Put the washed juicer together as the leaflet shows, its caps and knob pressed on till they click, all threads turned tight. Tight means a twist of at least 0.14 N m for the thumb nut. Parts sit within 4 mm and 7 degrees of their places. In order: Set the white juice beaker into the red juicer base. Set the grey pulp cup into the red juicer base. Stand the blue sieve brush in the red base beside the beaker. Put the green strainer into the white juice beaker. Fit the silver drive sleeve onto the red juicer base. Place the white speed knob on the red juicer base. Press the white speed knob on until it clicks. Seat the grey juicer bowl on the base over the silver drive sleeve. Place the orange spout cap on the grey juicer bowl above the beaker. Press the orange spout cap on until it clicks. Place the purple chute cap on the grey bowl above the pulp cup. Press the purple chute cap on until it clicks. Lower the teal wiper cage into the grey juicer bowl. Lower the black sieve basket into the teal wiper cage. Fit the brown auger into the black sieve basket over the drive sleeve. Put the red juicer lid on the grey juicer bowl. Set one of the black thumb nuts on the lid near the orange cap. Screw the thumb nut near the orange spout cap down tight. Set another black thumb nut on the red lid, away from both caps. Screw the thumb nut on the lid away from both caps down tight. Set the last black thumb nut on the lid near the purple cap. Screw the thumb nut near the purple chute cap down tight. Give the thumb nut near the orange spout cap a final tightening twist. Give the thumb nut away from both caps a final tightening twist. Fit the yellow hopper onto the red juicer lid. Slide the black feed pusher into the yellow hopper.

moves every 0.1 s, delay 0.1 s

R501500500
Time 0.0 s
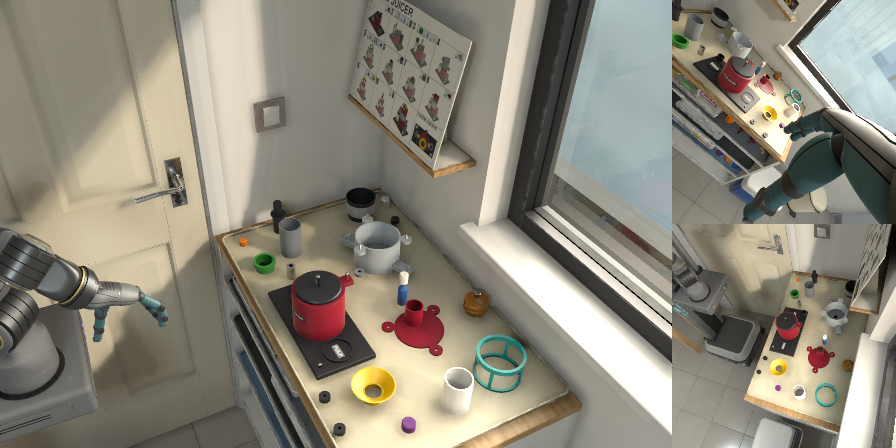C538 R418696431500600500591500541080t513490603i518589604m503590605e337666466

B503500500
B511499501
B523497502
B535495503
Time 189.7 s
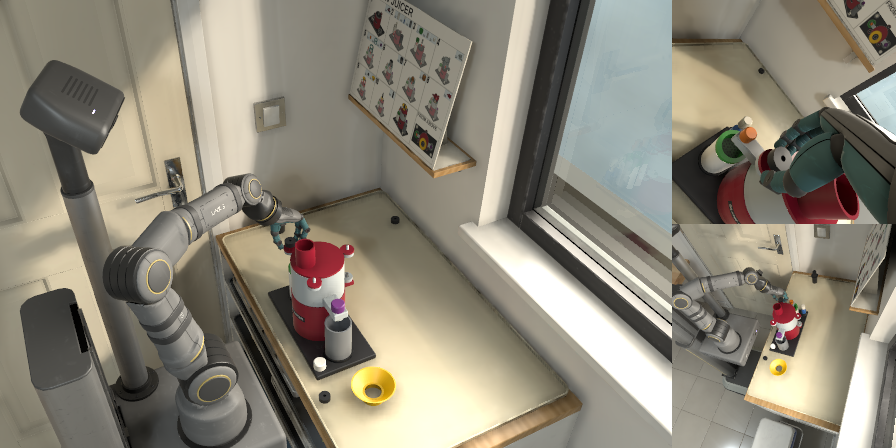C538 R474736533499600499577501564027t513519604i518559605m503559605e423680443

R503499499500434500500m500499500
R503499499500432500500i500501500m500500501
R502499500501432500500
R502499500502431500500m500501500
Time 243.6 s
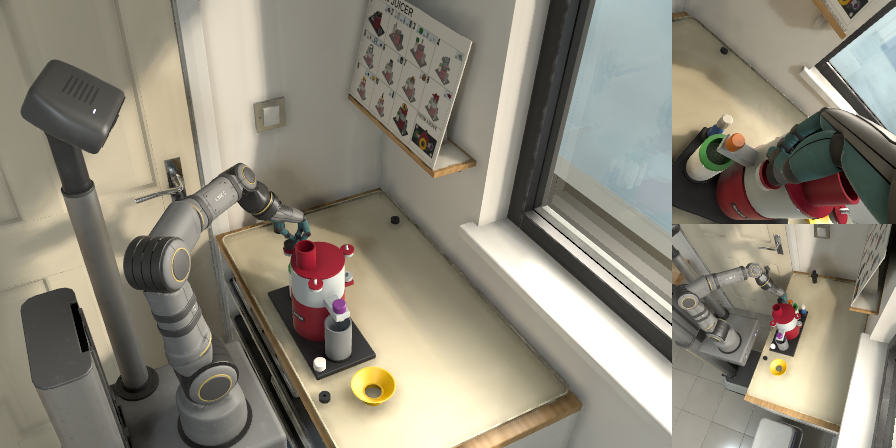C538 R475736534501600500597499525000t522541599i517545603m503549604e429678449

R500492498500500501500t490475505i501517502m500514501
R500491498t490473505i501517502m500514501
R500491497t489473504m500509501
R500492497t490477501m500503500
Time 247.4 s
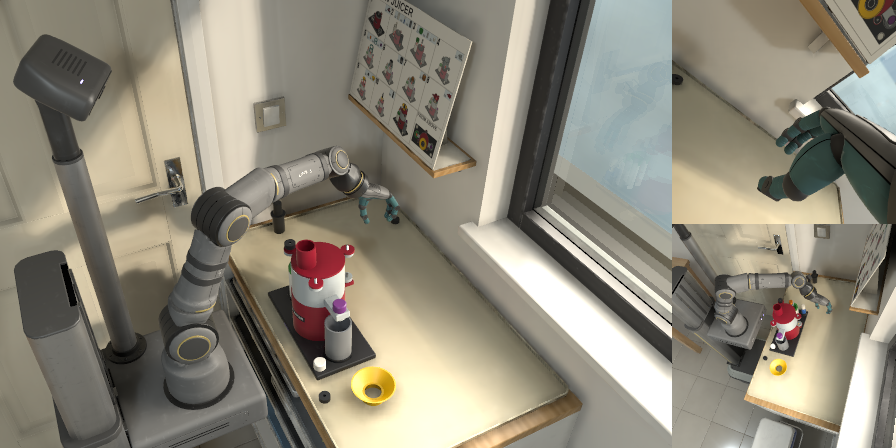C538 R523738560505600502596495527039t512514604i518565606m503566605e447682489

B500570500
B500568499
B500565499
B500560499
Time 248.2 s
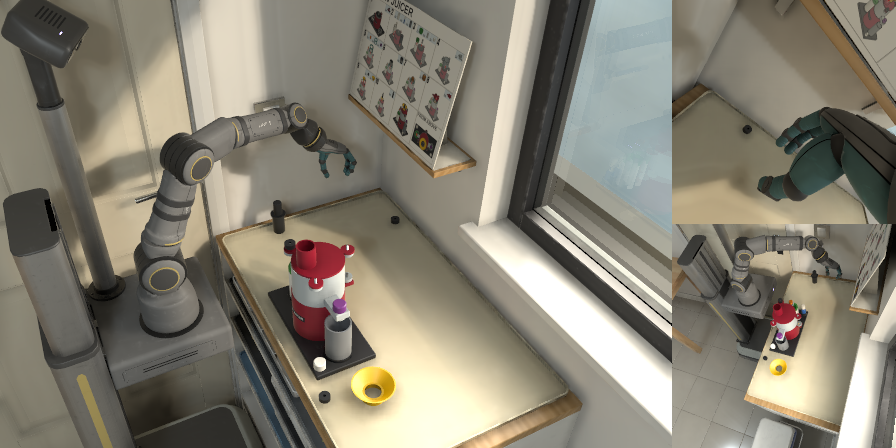C538 R499738607505600501596494527039t512514604i518565606m503566605e424682536

B499515500
hold
hold
hold
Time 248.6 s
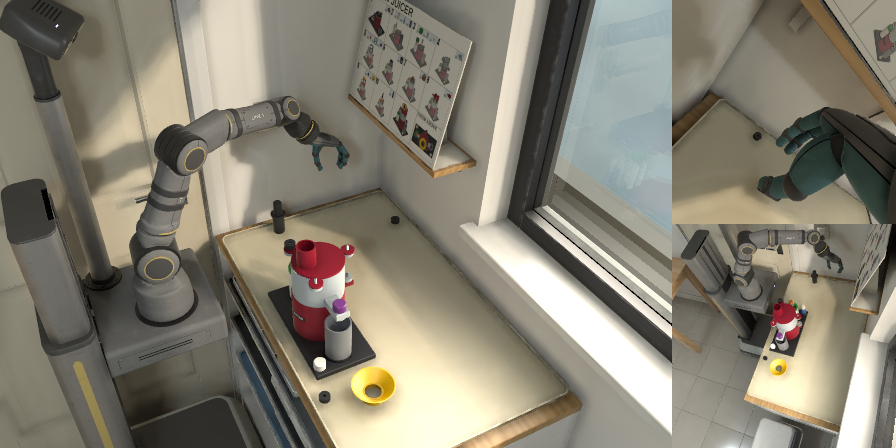C538 R496738614505600501596494526039t512514604i518565606m503566605e420682542

hold
hold
hold
R516510499
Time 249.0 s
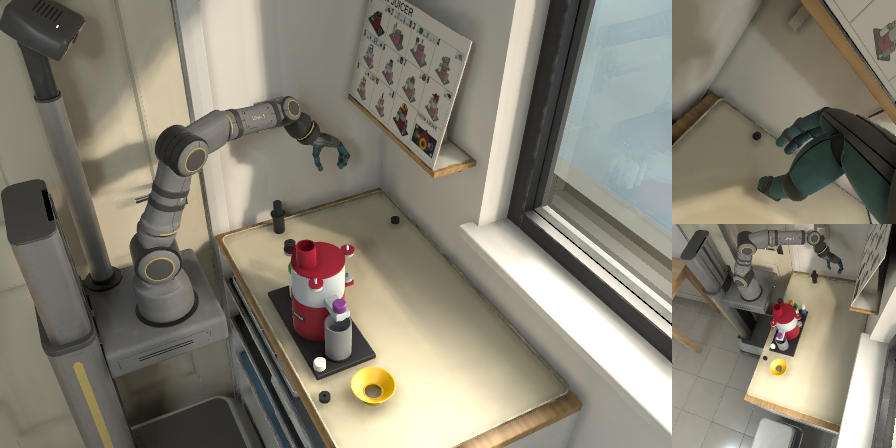C538 R496738613505600501596494526039t512514604i518565606m503566605e420682542

R532522499
R547533500500500499500
R552538503
R553540506501499498500
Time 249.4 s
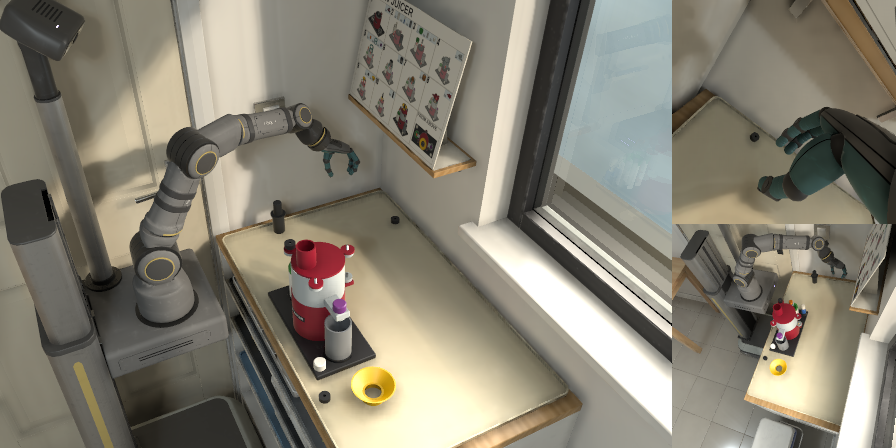C538 R505744613505600501596495527039t512514604i518565606m503566605e427686545

R552541511501499498500
R551542515501499498500
R549543519501499498500
R546546518501499497500
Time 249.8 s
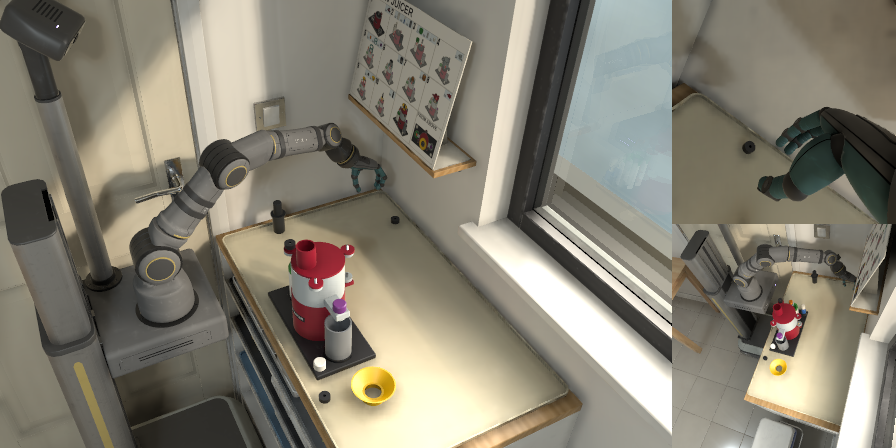C538 R523758617507600502596493527039t512514604i518565606m503566605e441698552

R541548516
R531546510
R520541505
R510526502
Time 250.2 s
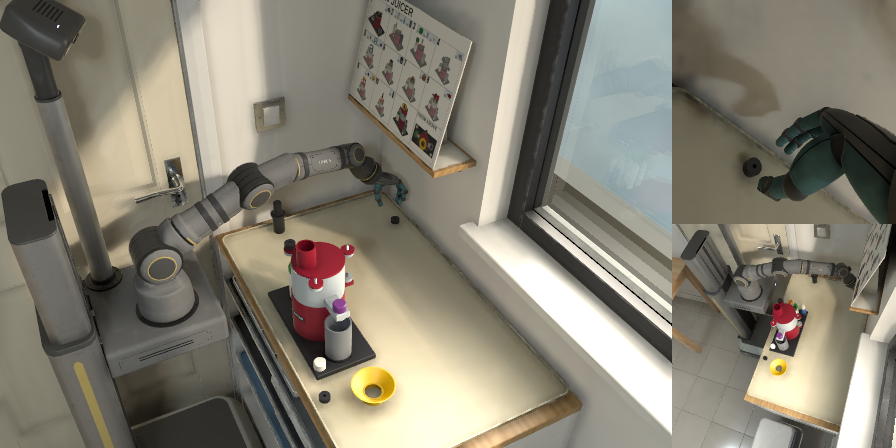C538 R537773623508600502596491528039t512514604i518565606m503566605e452719560

hold
hold
hold
hold
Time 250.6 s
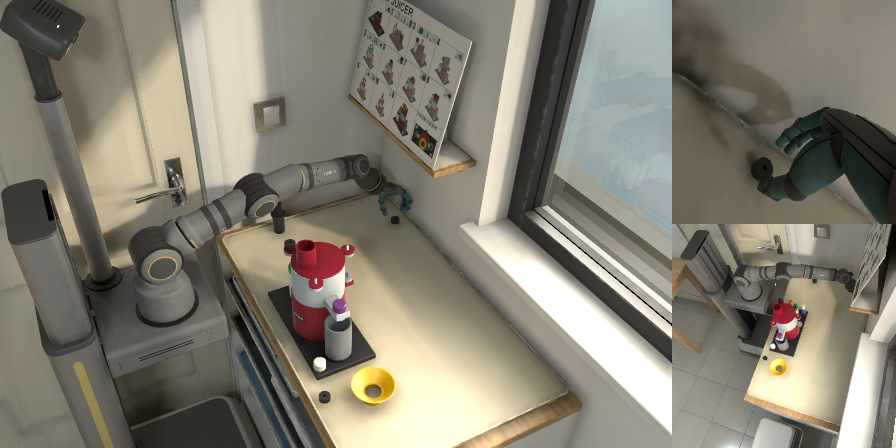C538 R541782623509600503596490528039t512514604i518565606m503566605e453726562

hold
R502507498
R504514497
R504518497
R502515499
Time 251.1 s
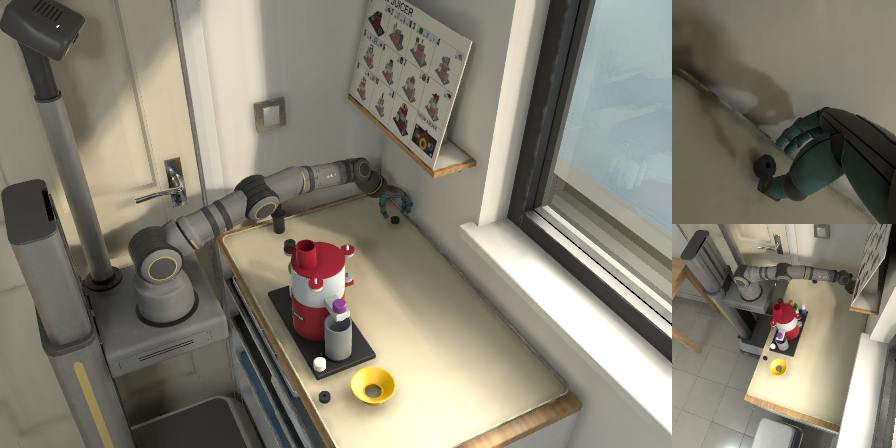C538 R542785623509600503595490528039t512514604i518565606m503566605e453727562

R500510500
hold
R500501499
hold
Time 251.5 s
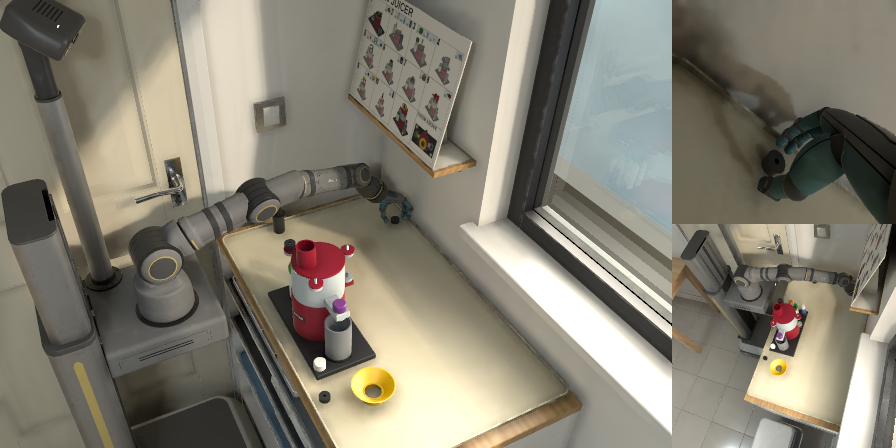C538 R542789623509600503595490528039t512514604i518565606m503566605e454729563

hold
R501501499t500503500i500497500m500497500
R501502499t500508500i500491500m500492500
R501502499t500512500i500487500m500488500
Rt500511500i500487500m500488500
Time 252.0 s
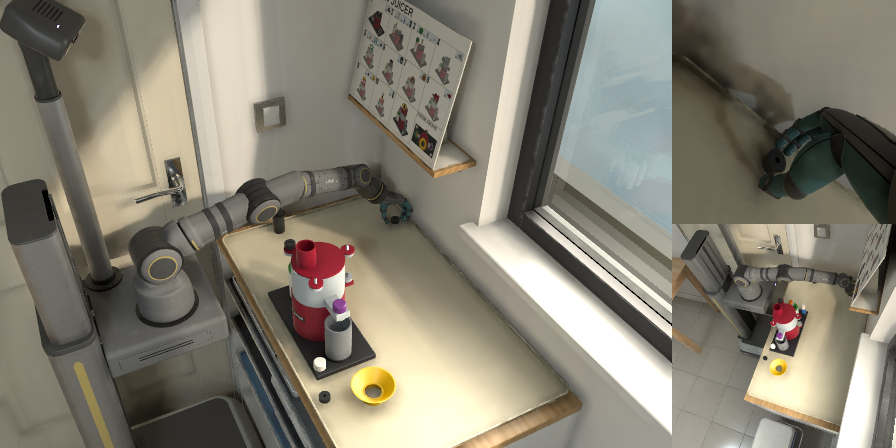C538 R542789623509600503596490528034t512516604i518562606m503563605e454730563

Rt500510500i500493500
R500497499t501497500i499499499m500495500
R500483499t501503499i499494498m500500499
R499466499t502508498i499491498m500499499
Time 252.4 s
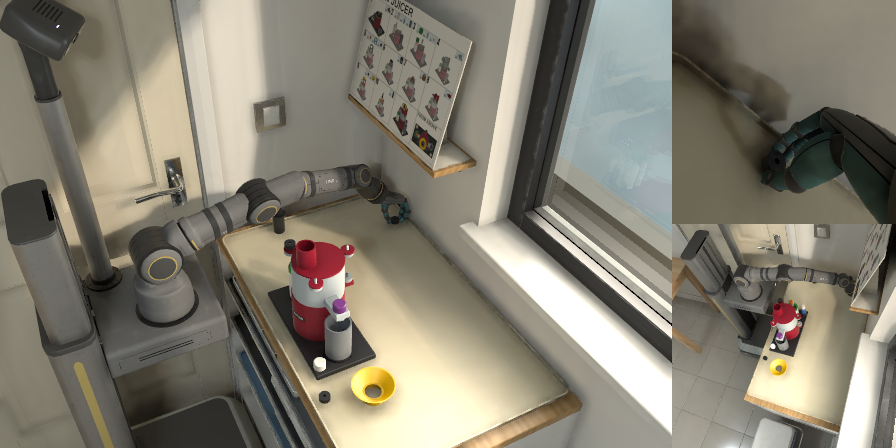C538 R542789623509600503595490528021t512520605i518555606m503553606e454730563

R495450497500501499500t501514496i500490497m500499498
R490442493499502499500m500497499
R482440488499502499500t501514497i499490497e486450483
R475443482498502499500t502513497e481445478
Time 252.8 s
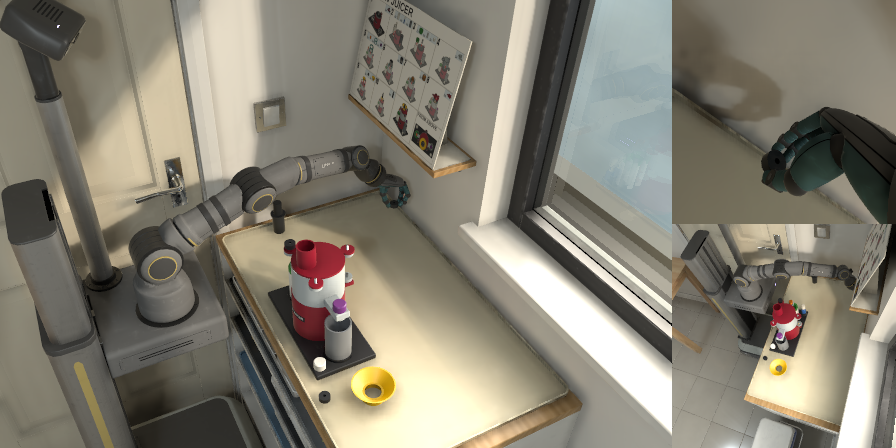C538 R540772621510599502596489527019t512521604i519553606m503553605e452720561

R468448477e475443473
R464452473498500499500
R462455470499498499500
R462457467499497500500
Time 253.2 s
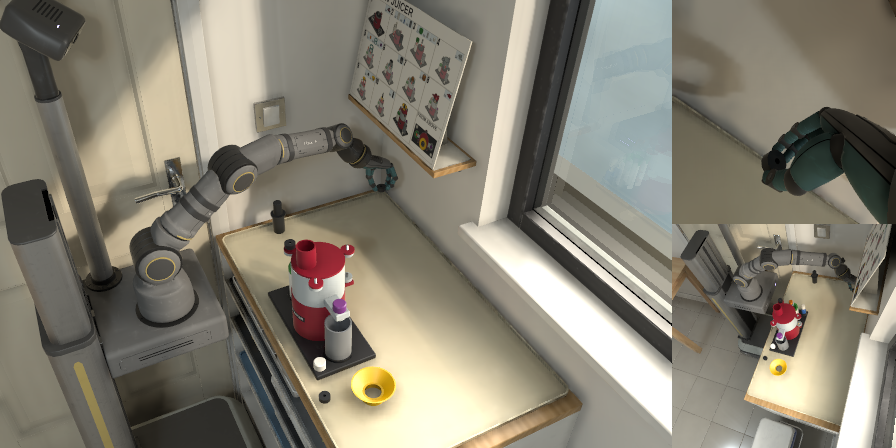C538 R529753613512599500596488526019t512521605i518554606m503552605e443700552

R463459465499495500500
R464461463499493500500
R466461461499490500500
R468461458499488501500
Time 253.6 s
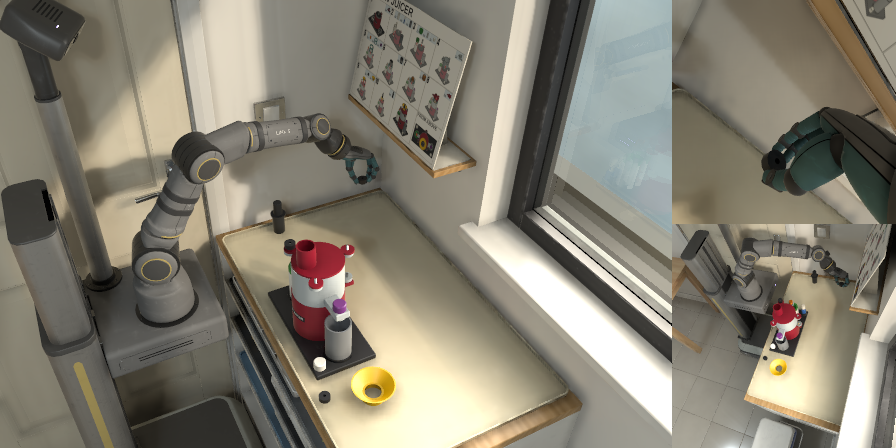C538 R517740602513599500594487531019t512521605i518554606m503552605e428685540

R472462455499484501500
R477464452499480501500
R484466448500474501500
R491467447500469501500
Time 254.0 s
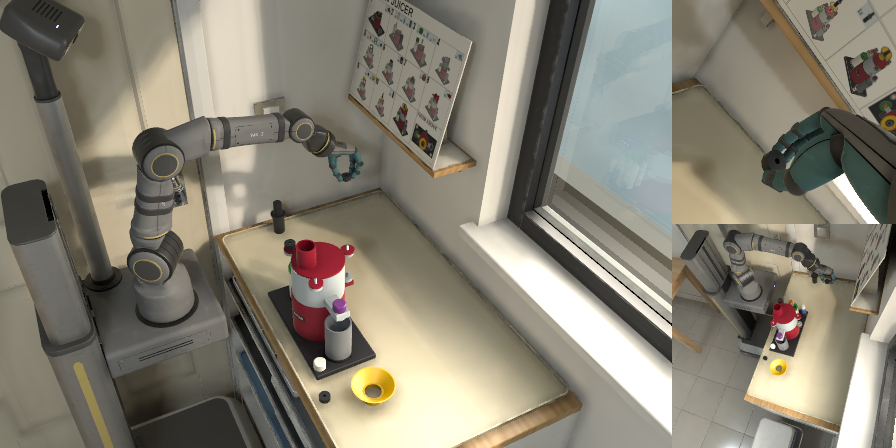C538 R505725584513599501585488551019t512521605i518554606m503552605e411678533

R499470448501465501500
R506475451501463501500
R510482453501462502500
R512488454501462502500
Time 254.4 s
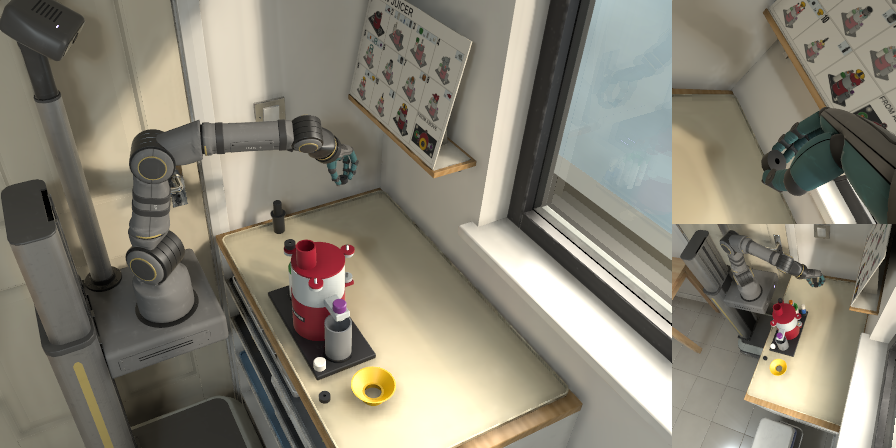C538 R504716566510599506557489581019t512521605i518554606m503552605e409678530

R512494454501463502500
R510499454500463502500
R507506454500463502500t501512497m501497499
R503514454499464502500
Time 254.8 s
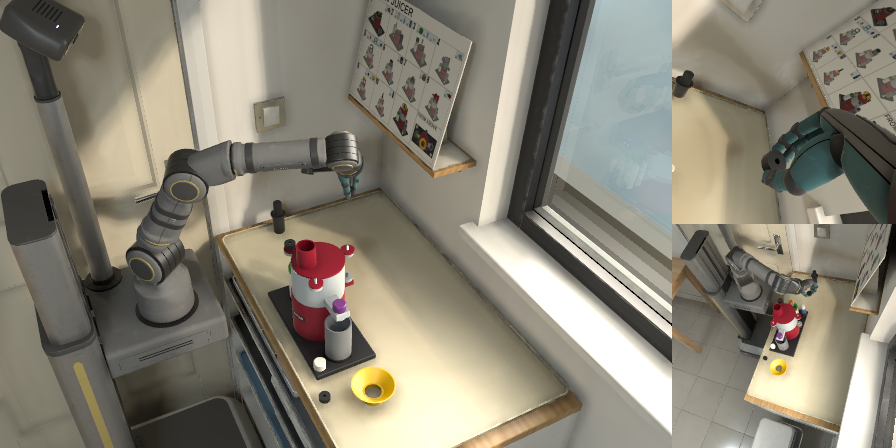C538 R508713550504599510515490598019t512521605i518554606m503552605e427684521

R499527456499468502500
R496538462499473501500
R495540474500482501500
R496534486500490501500
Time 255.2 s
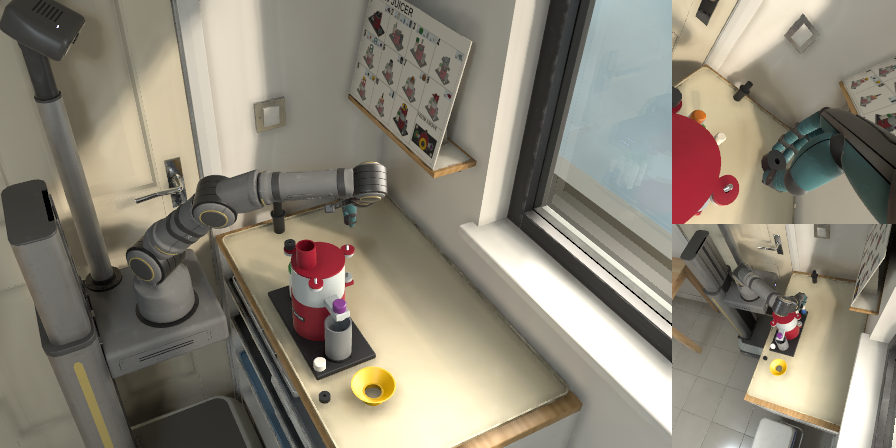C538 R508723535498600509477490597019t512521605i518553606m504552605e441695514

R498521495
hold
R500502501
hold
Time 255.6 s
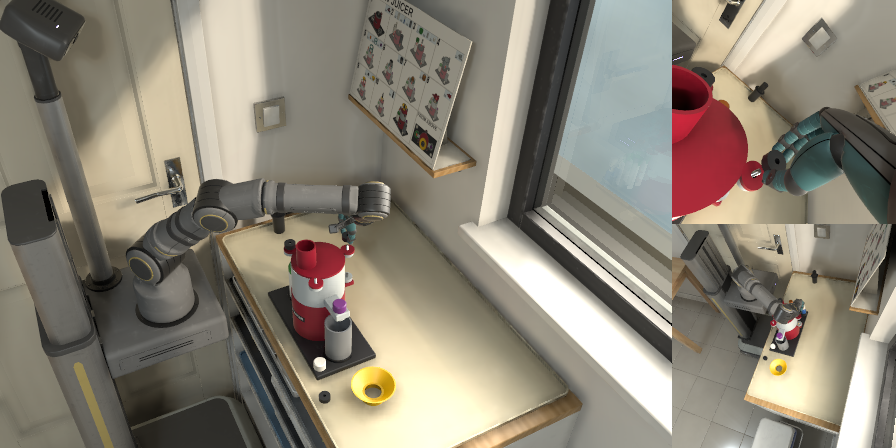C538 R507731533497600509471490595019t512521605i518553606m504552605e442696513

hold
R500500499499500500500
R500500497498500501500
R500500496497500502500
R501500496496500502500
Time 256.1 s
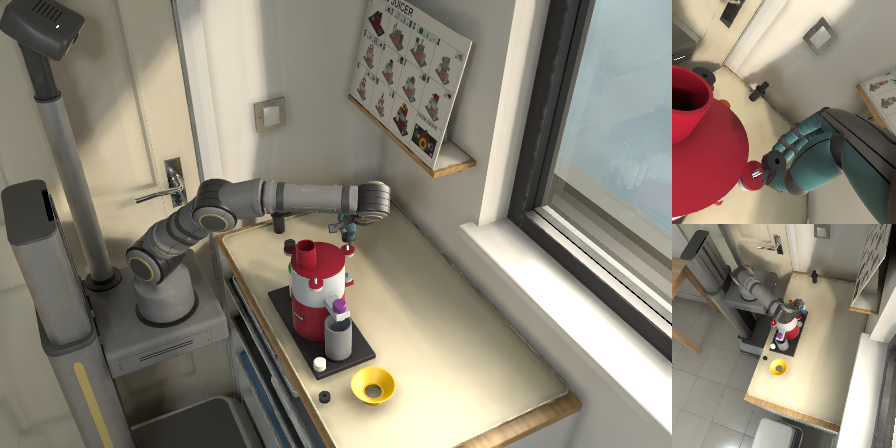C538 R507731533497600509472491595019t512521605i518553606m504552605e442696513

R500500497497500502500
R500499498498500501500
R500500499499500501500
hold
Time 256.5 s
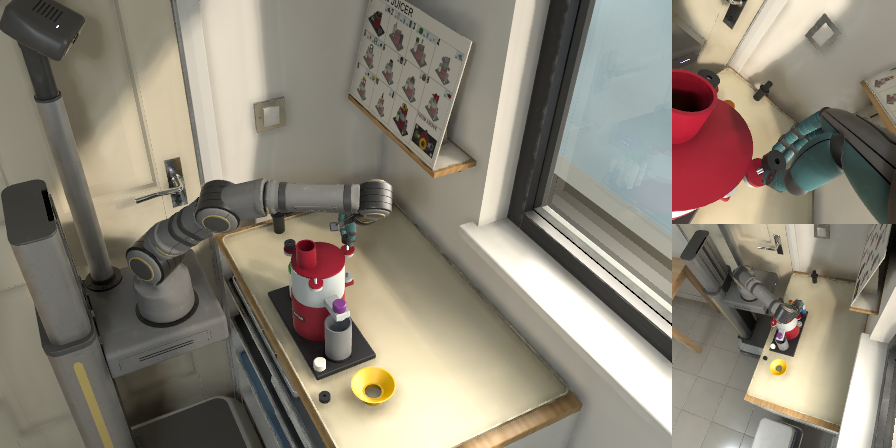C538 R506731531495600505472494596019t512521605i518553606m504552605e443697513

hold
hold
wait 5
R499503500
R499507500
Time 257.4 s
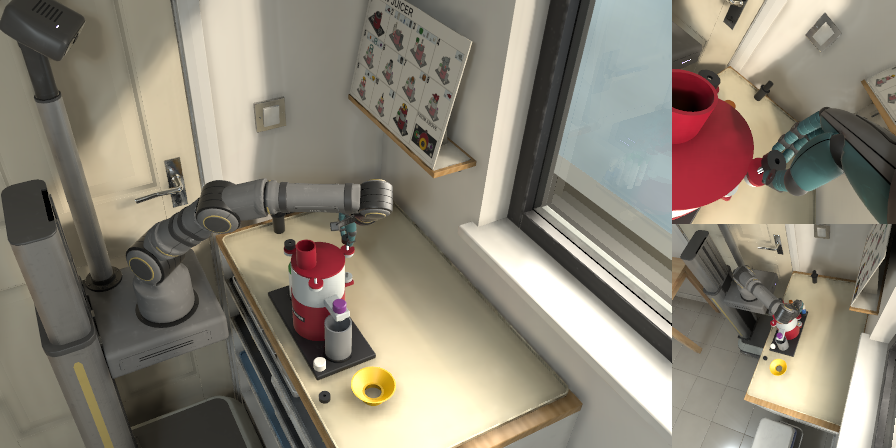C538 R506731531494600504472494596019t512521605i518553606m504552605e443697513

R499509499
R500509499
R500506500
hold
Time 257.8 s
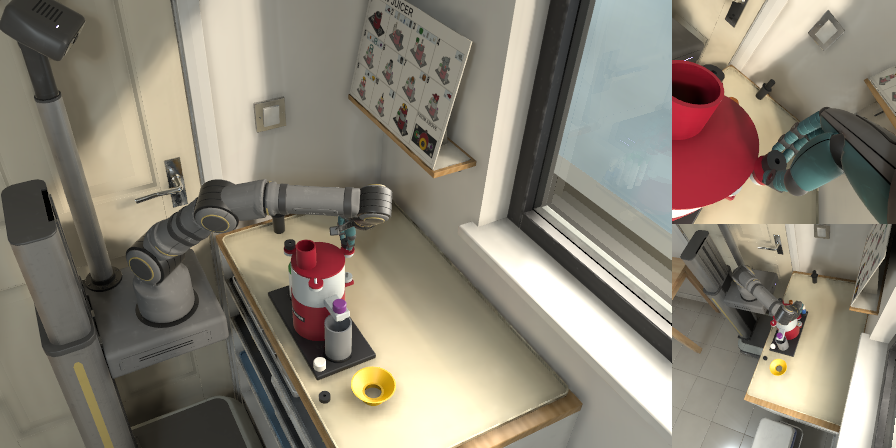C538 R506734531494600504472494596019t511521604i518553606m504552605e442696513

hold
hold
R499500499499511500500t503514496i500489497m500496498
R499500500499524500500t503515496m500495498
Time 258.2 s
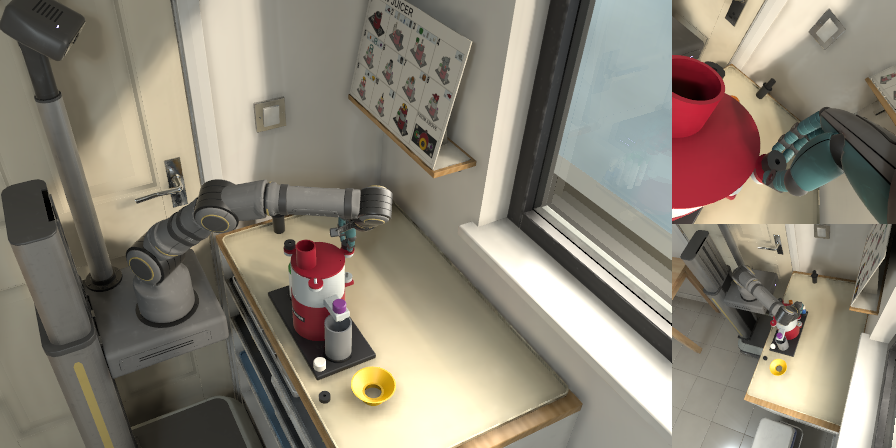C538 R506735531494600504472494596019t511521604i518553606m504553605e442696513

R499500500499541499500
R499501500498553499500
R498502501498561499500
R498502501497563499500t505515496m500495498
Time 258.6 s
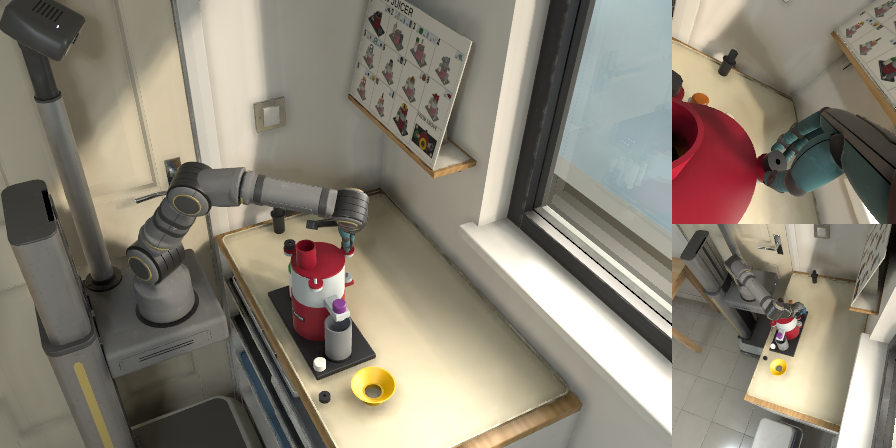C538 R506735531497600504523496597018t510521604i519553606m504553605e430687515

R499503501497564500500
R499504501497563500500
R499504501498562500500
R499504501498559501500
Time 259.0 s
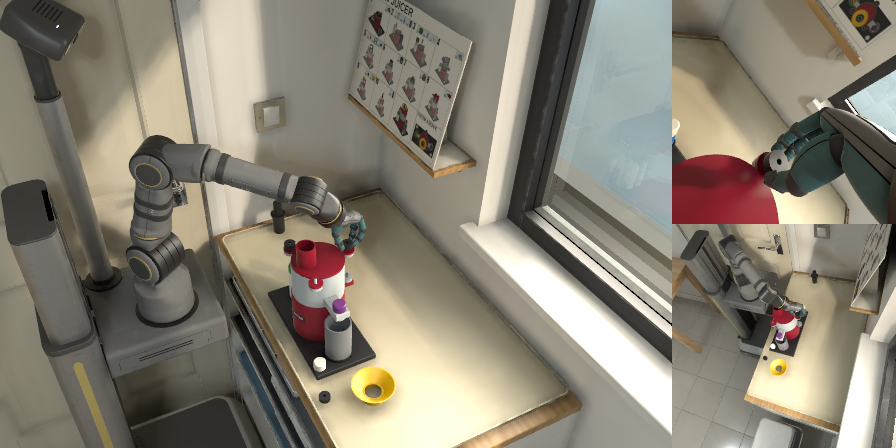C538 R507735531500600502585499553018t509522604i519553606m503553605e411678525

R499504502499557501500t507515496
R499505502499554501500
R499505503499554501500
R499505503499556501500
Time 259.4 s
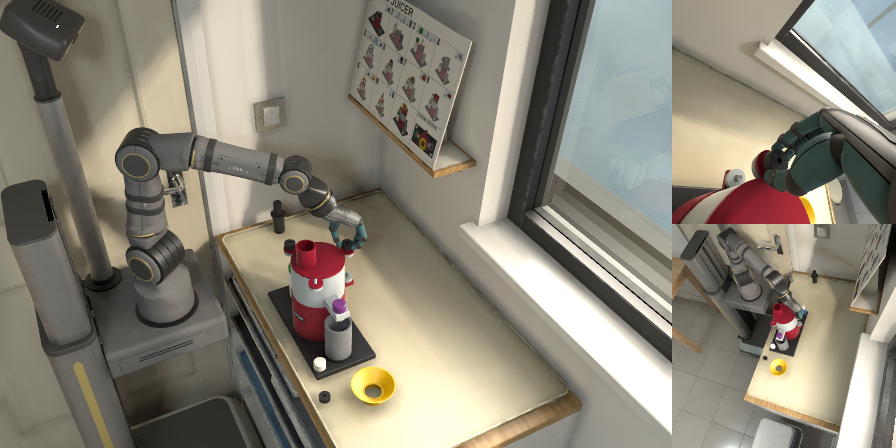C538 R506735531500600501599500486018t511523604i519554606m503553605e403677531

R500504503499560500500t506513497i499487496
R501503502499562500500
R501503502500563500500e553512484
R501503502500564500500
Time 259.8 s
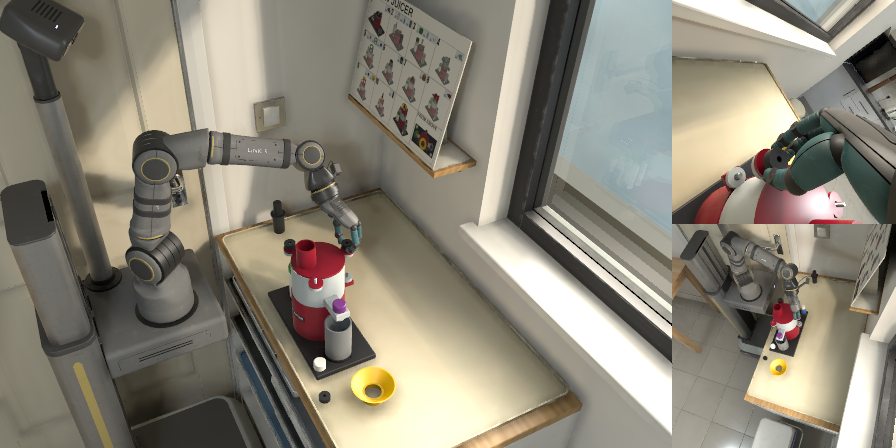C538 R506735531500600500572501430018t512523604i519555607m503553605e410678530

R501503502500564500500
R502504502499564500500
R501504502499555501500
R501504502499535501500
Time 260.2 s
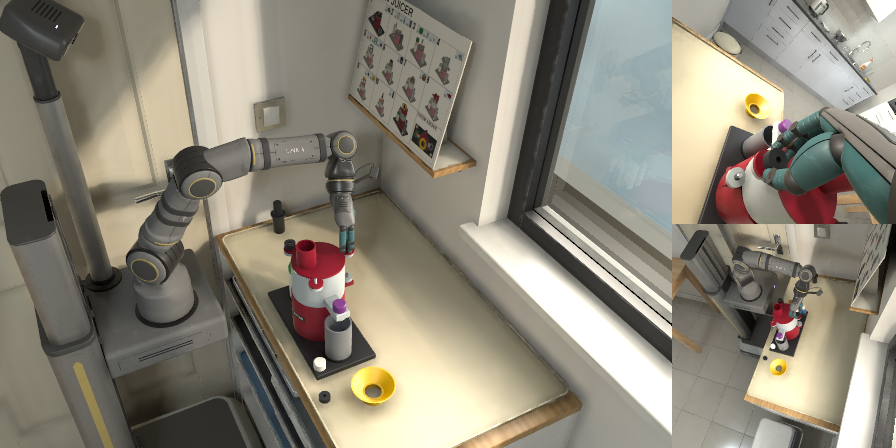C538 R506735531501600501492501400018t512523604i520554606m503552605e431685527

hold
hold
R502503502500501500500
hold
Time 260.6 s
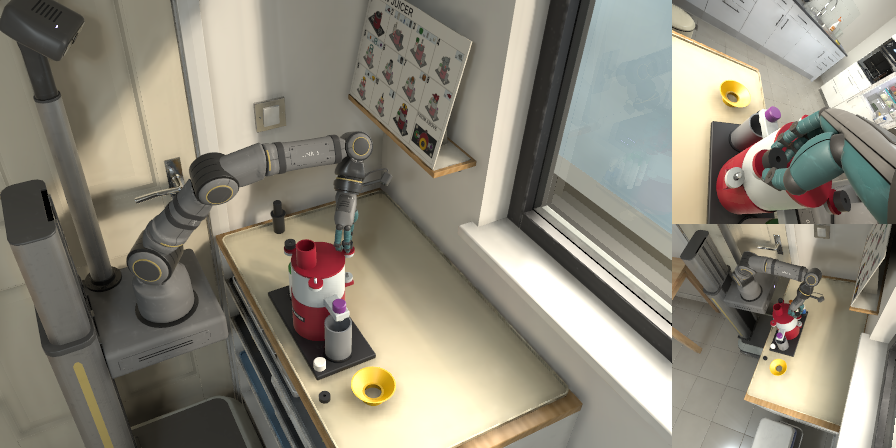C538 R506735531500600500471500404018t513522604i520554606m503552604e438690528

hold
R502503502500499501500t502509498i499492498m500498499
R502503502501496501500t500501500i500499500m500499500
R502503502501487501500t500499500i500501500m500501500
R501503502501475500500t500498500i500501500m500501500
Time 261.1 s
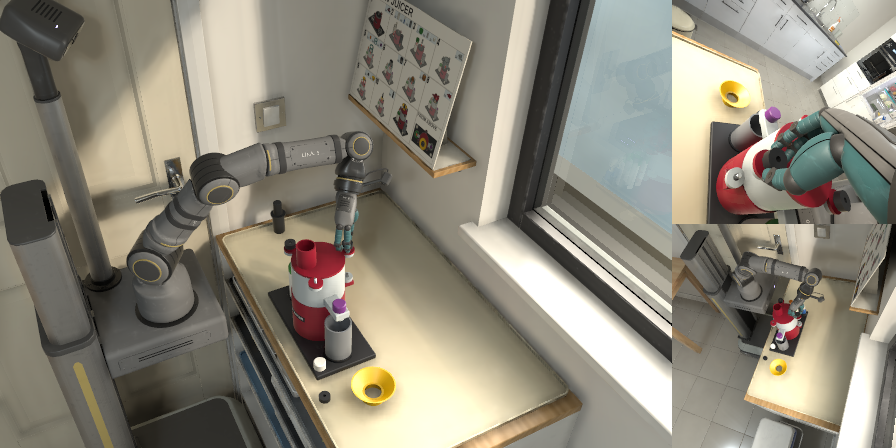C538 R506735531500600499471500404018t513522604i520554607m503552605e438690528

R501502502500459500500t500498500i500501500m500502500e465479493
R501500502500445500500t500497500i500502500m500502500
R501498501500437500500t500496500i499506499m500505500
R500498501500435500500t500498500i499506498m501506500
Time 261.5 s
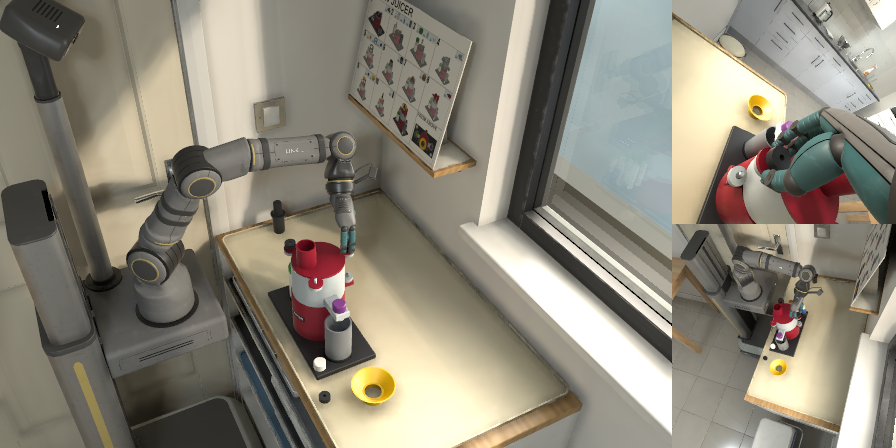C538 R507736531500600500516500401024t513520604i520558607m503556605e428684526

R499499501500435500500i498503498m501505500
R499499501501436500500i499500499m501502500
R500498500501439499500i499498500
R502497499501442499500m500499500
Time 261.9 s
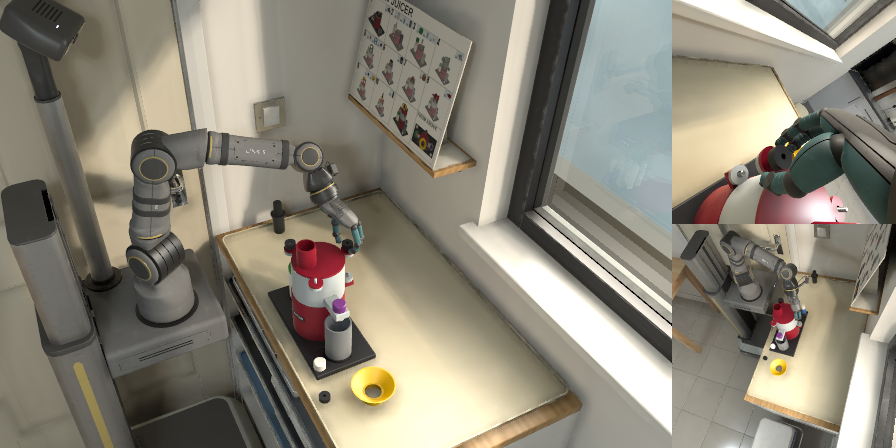C538 R506736532498600500582501443031t513518604i518562605m504561605e407678531

R502497499500444498500
R502498499500445499500
R501499500500444499500
R501499500501441500500
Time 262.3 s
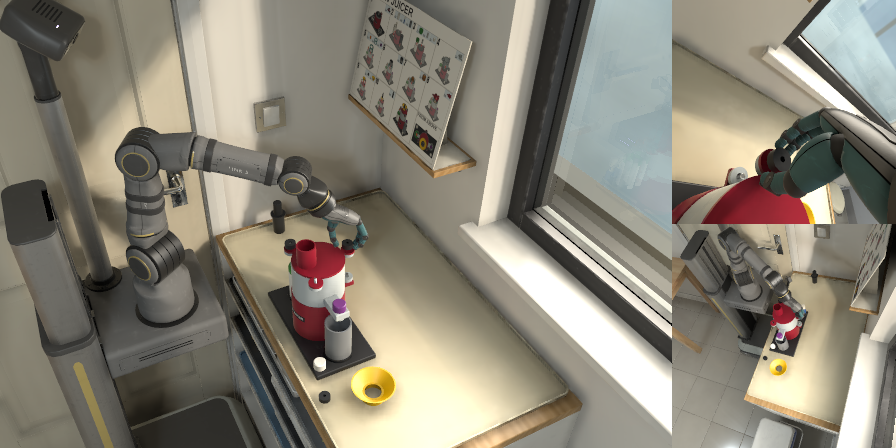C538 R506735531499600500600501509030t513518604i518560605m504561605e403677531

R501499501501437500500
R501500500501435500500
R501500500501434499500e549518467
R501500499501434499500
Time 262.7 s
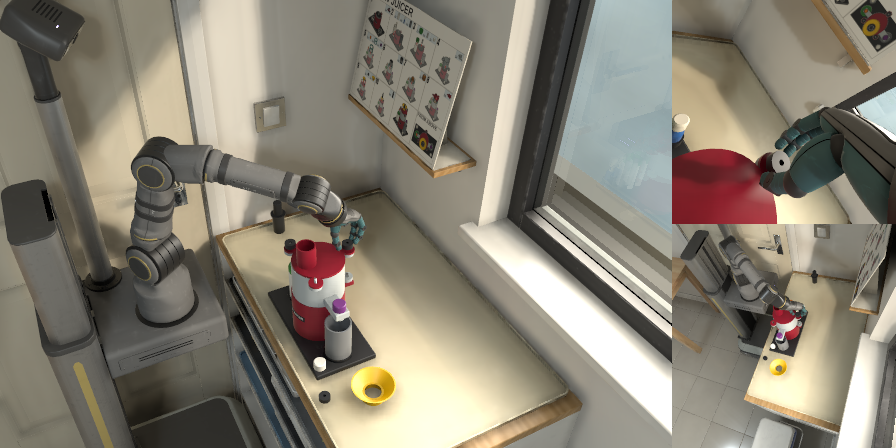C538 R506735532499600500566501575030t513518604i518560605m504560605e415679523

R500500499501434500500
R500501499500435500500
R500501499500442500500
R500500499500463500500
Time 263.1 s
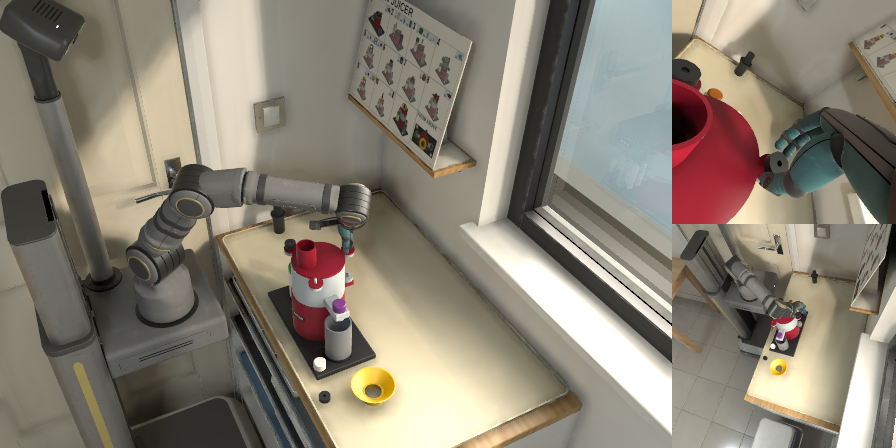C538 R506735531500600500490500600030t513518604i518560605m504560605e434690513

R500500500500483501500
hold
hold
hold
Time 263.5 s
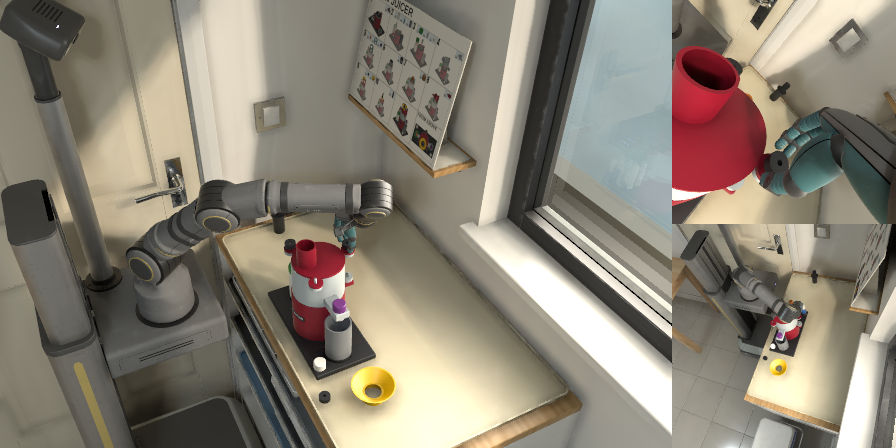C538 R506735531500600500458500591030t513518604i518560605m504560605e443697513

R500499500500501500500t500504500i500497500m500496500
R500499500500504500500t500509500i500491500m500491500
R500499500500513500500t500504500i500496500m500498500
R500500501500525500500t501505499
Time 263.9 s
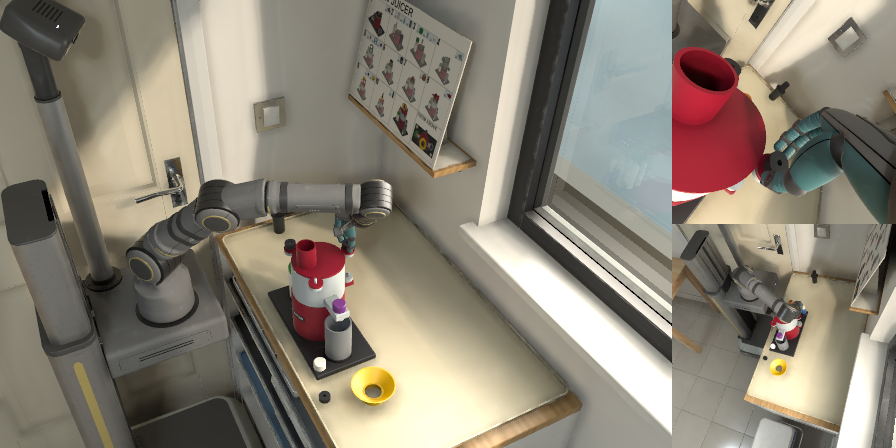C538 R506735531500600500461500592022t512520605i518556605m504555605e442696513

R500500501500541500500t501509497i500499498m500502499
R500500501500553500500t502513496i499496498m500499499
R499499501500561500500
R499499502500564500500t503513497i500493499m500496499
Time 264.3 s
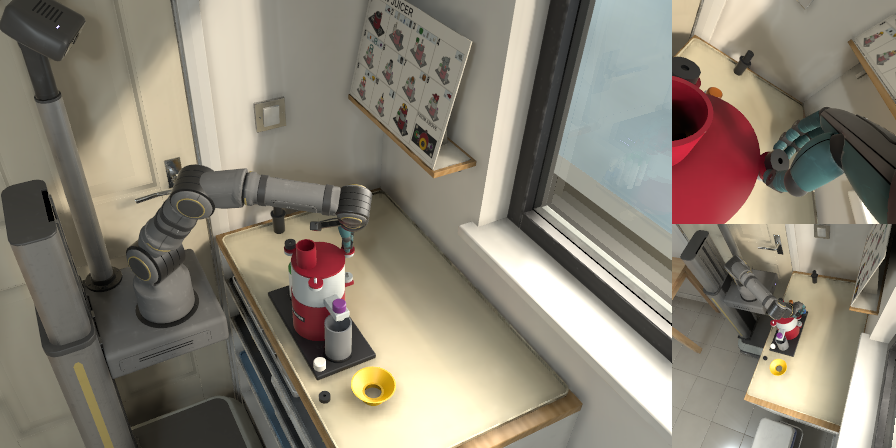C538 R506735531499600500511500599020t511522604i518555604m504556604e432688514

R500499502500565500500
R500499502500565499500
R500499501499565499500t503513497
R500499501499564500500i499493498m500496499
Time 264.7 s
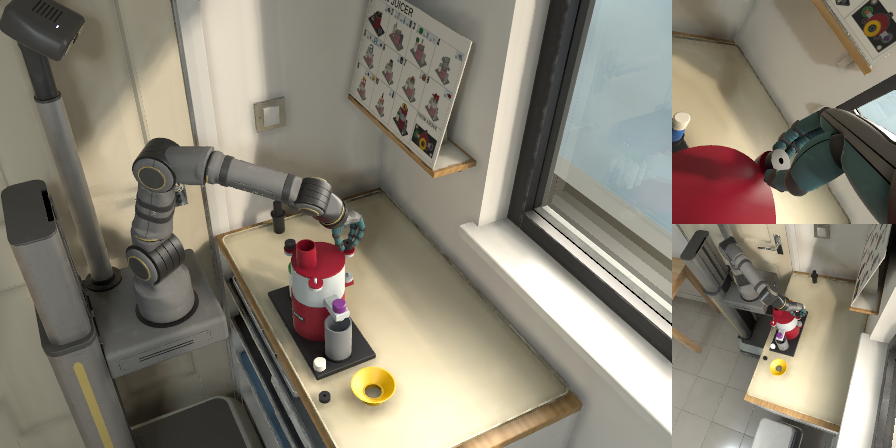C538 R506735531499600500579500562019t511523604i518554605m504556604e413679524

R501499501500561500500i499492498
R501500502500557499500
R501500502500555499500
R501500501499555500500
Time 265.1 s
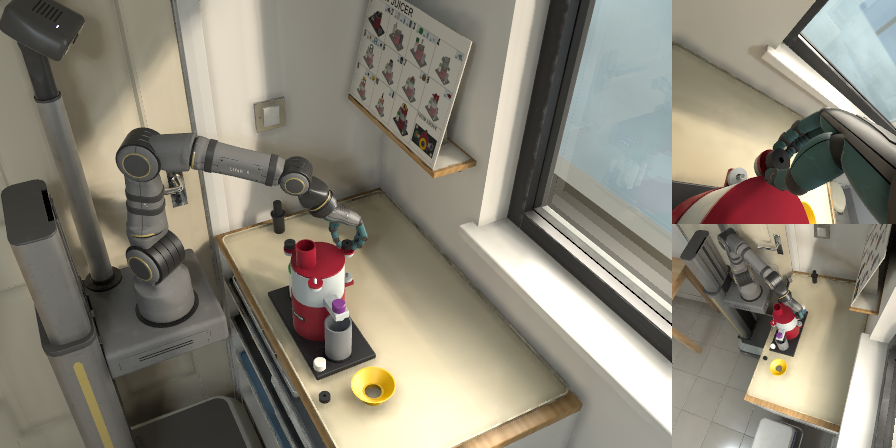C538 R506736531499600500600501500019t510524604i518555605m503556605e403677531

R501500501499557500500
R501499500499561499500t505511497i499490497m500494498
R501499500499563499500
R501499500499565499500e559516484
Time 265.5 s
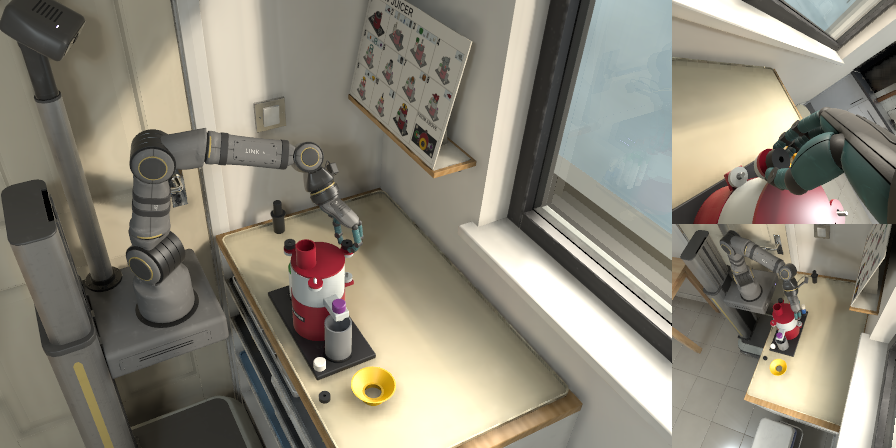C538 R506736531499600501577502436019t511525604i518556605m503557605e409678530

R501499500499565500500
R501499500499565500500
R500500500498557501500
R500500501498536501500
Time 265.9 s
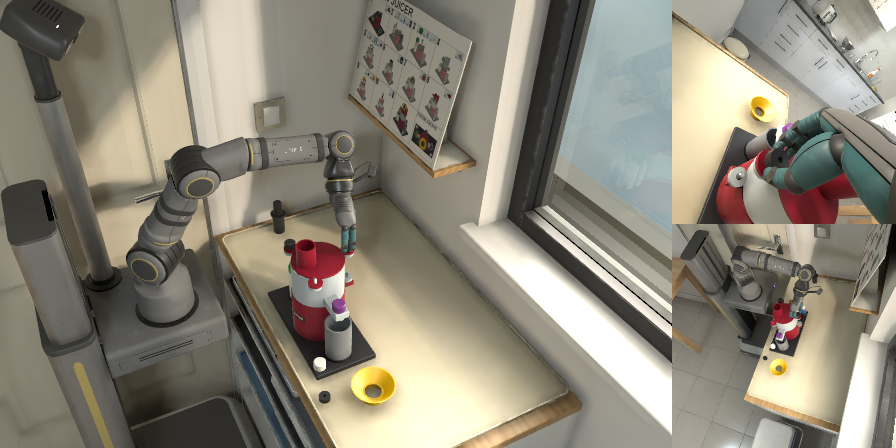C538 R507735531501600501499501400019t512524604i518556605m503556605e429685526

hold
R499499501500504500500
hold
Rt501511497m501496499
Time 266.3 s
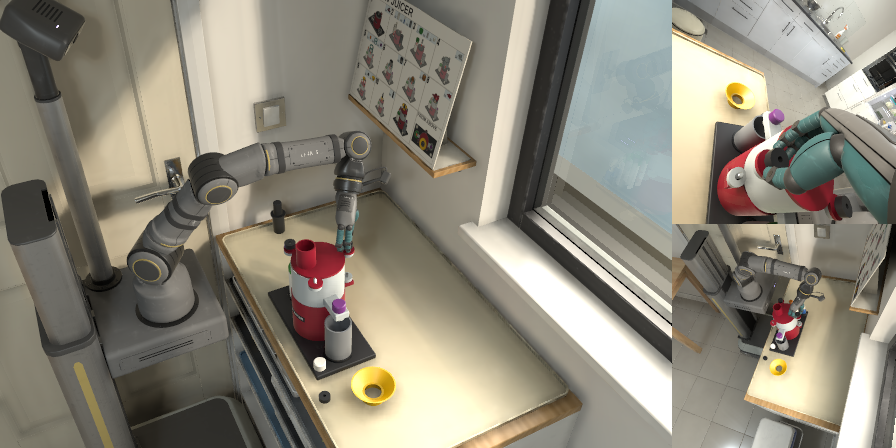C538 R507735531500600500477500403019t513524604i518556605m503555605e438690528

Rt500507498i499494498m500498499
R500499501500499500500t500501500i500499500m500499500
R500499501500494500500t500499500i500501500m500501500
R500499501500484500500t500499500i500501500m500502500
R500500500500470500500t500498500i500502500m500502500
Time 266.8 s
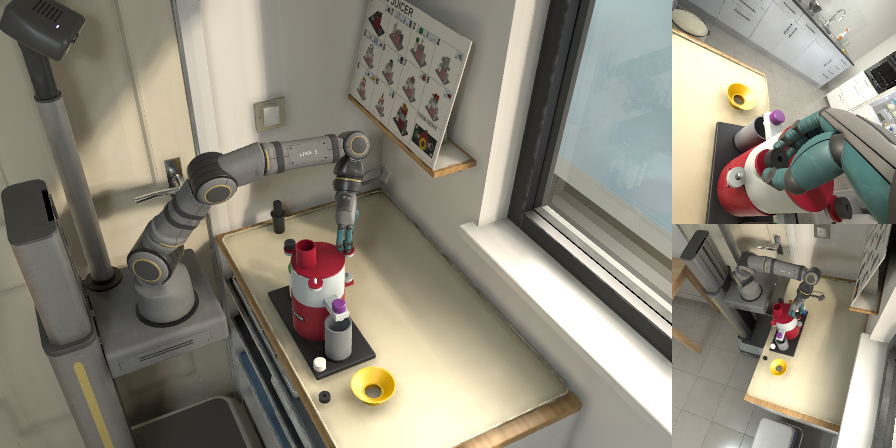C538 R507735531500600500480500402022t513523604i518558606m503557605e437689528

R500500500500454500500t500497500i500502500m500502500
R499499500500443500500m500502500
R499499500500437500500m500501500
R499499500500436500500
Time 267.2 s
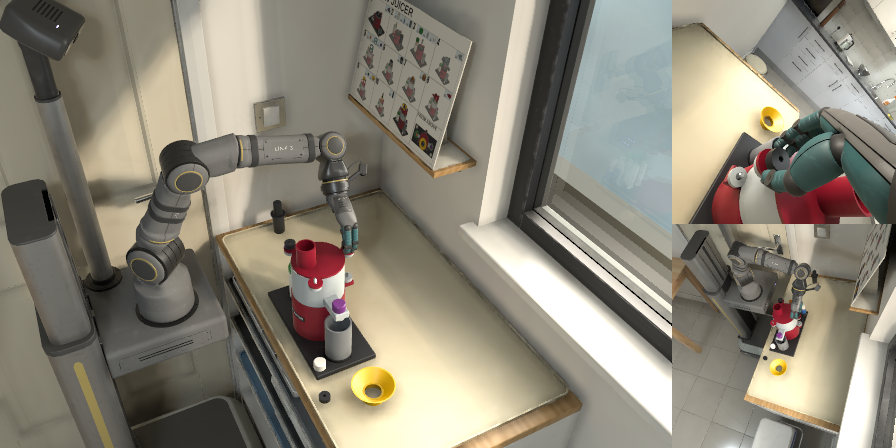C538 R506735531500600500537500407026t513520604i518560606m503559605e424682527

R499500500501436500500t500499500m500501500
R500500500501438500500t500499500
R501499499501441499500
R502498499500444498500
